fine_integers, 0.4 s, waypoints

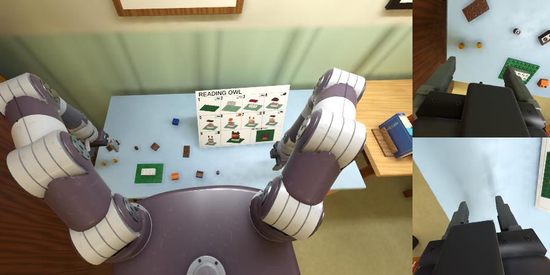R 311 -357 68, 0 1 -100, 100 -10 0, 54. L 417 396 143, 0 0 -100, 0 -100 0, 94. Base. Camera 8 -7 923, 48 -5 -88, -10 -99 0
31087,-35673,6834,-23215,-21070,-96,5358,41677,39580,14348,31407,-2,77,9400,0,0,0

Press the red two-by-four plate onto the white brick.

30640,-48173,5183,-23343,-21023,47,5358,41668,39527,14375,31414,0,70,9400,3,1,0
